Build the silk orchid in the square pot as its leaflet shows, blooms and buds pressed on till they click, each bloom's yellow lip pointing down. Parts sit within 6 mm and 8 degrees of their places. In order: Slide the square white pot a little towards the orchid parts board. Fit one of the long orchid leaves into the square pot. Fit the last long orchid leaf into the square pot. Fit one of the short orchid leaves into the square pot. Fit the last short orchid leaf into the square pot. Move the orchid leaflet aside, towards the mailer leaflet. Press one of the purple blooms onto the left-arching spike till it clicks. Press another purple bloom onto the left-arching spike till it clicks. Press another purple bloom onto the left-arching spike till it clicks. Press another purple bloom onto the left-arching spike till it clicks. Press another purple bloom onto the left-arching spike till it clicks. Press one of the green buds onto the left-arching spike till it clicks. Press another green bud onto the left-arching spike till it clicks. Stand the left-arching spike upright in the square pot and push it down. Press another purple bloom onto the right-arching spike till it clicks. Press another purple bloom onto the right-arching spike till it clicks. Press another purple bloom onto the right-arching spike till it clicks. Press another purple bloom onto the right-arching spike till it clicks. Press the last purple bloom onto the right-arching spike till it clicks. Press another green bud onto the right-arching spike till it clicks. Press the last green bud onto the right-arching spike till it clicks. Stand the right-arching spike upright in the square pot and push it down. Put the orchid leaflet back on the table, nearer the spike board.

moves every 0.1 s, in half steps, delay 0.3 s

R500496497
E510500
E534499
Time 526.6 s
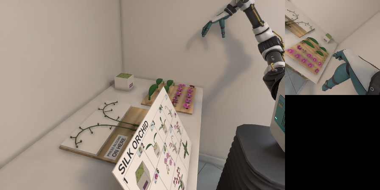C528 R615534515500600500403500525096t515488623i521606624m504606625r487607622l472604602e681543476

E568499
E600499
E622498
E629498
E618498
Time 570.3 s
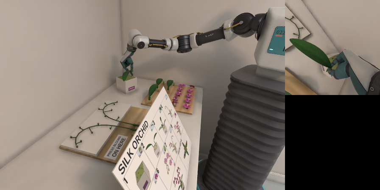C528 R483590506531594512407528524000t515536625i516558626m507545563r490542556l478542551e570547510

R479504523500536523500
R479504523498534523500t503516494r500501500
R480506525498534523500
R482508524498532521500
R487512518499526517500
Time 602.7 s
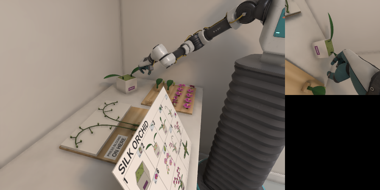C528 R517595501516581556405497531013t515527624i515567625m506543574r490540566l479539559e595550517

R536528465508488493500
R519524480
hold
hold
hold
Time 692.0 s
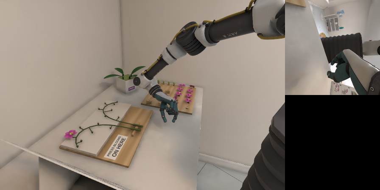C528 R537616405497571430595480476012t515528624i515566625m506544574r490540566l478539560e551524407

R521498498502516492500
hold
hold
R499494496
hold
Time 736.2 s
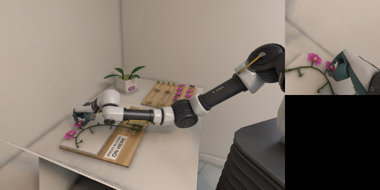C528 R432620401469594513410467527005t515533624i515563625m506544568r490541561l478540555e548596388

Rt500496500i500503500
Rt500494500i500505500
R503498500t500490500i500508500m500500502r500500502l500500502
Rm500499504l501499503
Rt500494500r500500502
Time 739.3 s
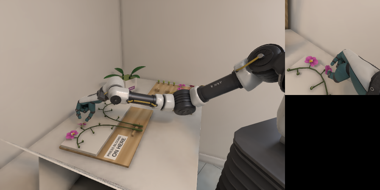C528 R435615405472594479405475519009t515529624i516564625m506543574r490540565l479539559e552590408

R505500514476486499500
R505502514477488501500
R504502511480488500500
R504502508486490499500
R504500505490494500500
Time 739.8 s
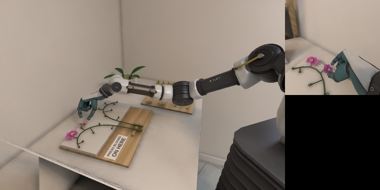C528 R436615408476587457403479511012t515528625i515566625m506543574r490540566l479539560e551584415

hold
hold
hold
hold
hold
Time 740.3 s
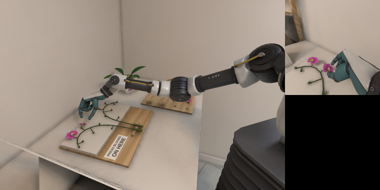C528 R436616409479582447402480507012t515528625i515566625m506543574r490540566l479539560e549581415

hold
R505498496
hold
R504496498
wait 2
R497506498500498500500
R491518496502496501500
R487524490503494502500
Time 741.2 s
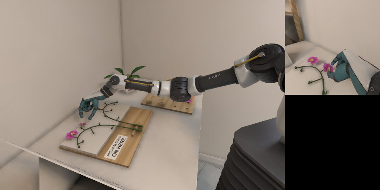C528 R436616409479582447402480507012t515528625i515566625m506543574r490540566l479539560e549581415

R491522488505492504500
R497516488
R501510488
R503504492
hold
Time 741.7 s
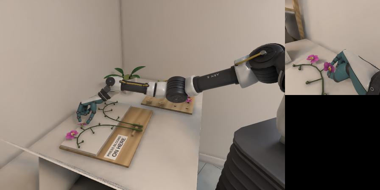C528 R433622408480583448402478502012t515528625i515566625m506543574r490540566l479539560e543578409

hold
hold
hold
hold
R504492498
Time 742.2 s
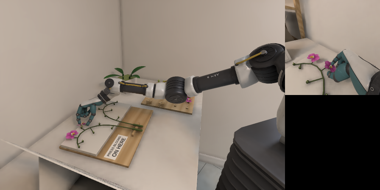C528 R433624407480583448402478502012t515528625i515566625m506543574r490540566l479539560e543578408

hold
hold
hold
Rt500506500i500496501
hold
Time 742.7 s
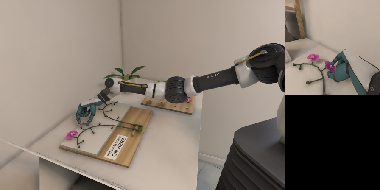C528 R433623407480583448402478502012t515528625i515566625m506543574r490540566l479539560e543578408

R506496499t500506500i500495500
Rt500506500i501492500
Rt501504499i501494499
Rt501505498i501493498m500500498r500500498l500500498
R505496496m500500497r500500497
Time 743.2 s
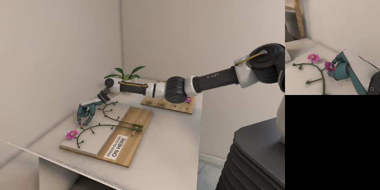C528 R433623407480583448402478502005t515533625i515563626m506543574r490540566l479539560e543578408

Ri501495498m500500497l501500497
Rm500500497r500500497
hold
Ri500496499m500500497r500501498l500501499
hold
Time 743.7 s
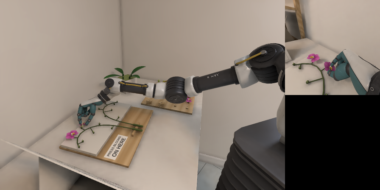C528 R433623407480583448402478502005t515532625i516561626m506543571r490540563l479539557e543579408

hold
R504486498
R504476498
R505462496504504501500
R506456492510508500500
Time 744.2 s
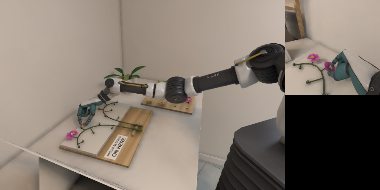C528 R433622407480583448402478502005t515533624i515561626m506543568r490541561l479540556e543579409

R506458489516514499500
R505468486520518500500
R505478484523520499500
R505482484523522499500
R504484485523522499500
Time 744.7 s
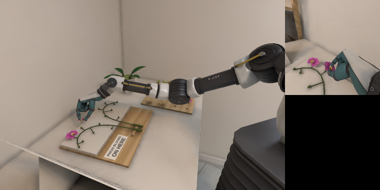C528 R434615406477588458403478508005t515533624i515561626m506543568r490541561l479540556e548583411

R504488485524522501500
R504492485526524499500
R504494485527524500500
R502494484527524500500
R503498485527524500500
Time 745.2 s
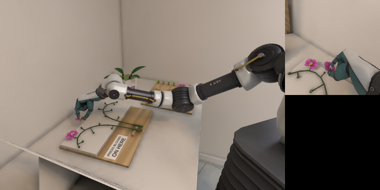C528 R434613404472594481405476522005t515533624i515561626m506543568r490541561l479540556e550590404

R503504485524524501500
R502506487521520498500
R503510490516514499500
R502512494513510500500
R502508497
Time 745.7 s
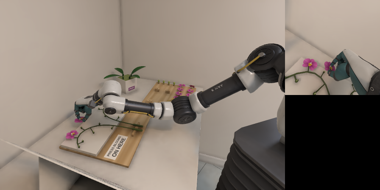C528 R434614401471595507411470535005t515533624i515561626m506543568r490541561l479540556e548595390

R502500497
hold
hold
hold
hold
R500496500
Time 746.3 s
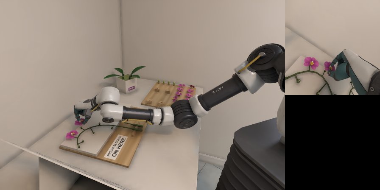C528 R434616401472595513412469537005t515533624i515561626m506543568r490541561l479540556e548596387

hold
hold
R503496500
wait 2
R504500498
R504506498502500501500
R504508498
R504508498
R504506498
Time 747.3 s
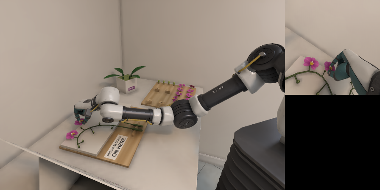C528 R434617401471595513412469537005t515533624i515561626m506543568r490541561l479540556e548596387

R504510498
R503510500
R503514500
R503512500
hold
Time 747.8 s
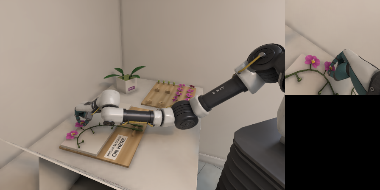C528 R434619401471595514413468537004t515533624i515562626m506543568r490541561l479540556e549596386

hold
hold
hold
R502510497
R504516498i501493498l500500499
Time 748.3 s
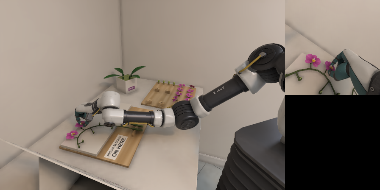C528 R434620401471595514413467537004t515534624i515562626m506543568r490541561l479540556e549597386

R504516498
hold
R504506498t500502500
R504490498i501495499
R504488498
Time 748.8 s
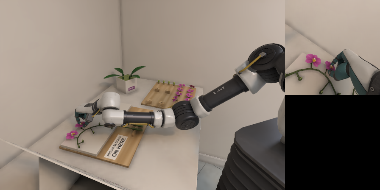C528 R434621401470594514413467536003t515535624i515563626m506543568r490541561l478540555e549597386

Rt500503499i500497499
hold
hold
hold
Rt500502500i500498500
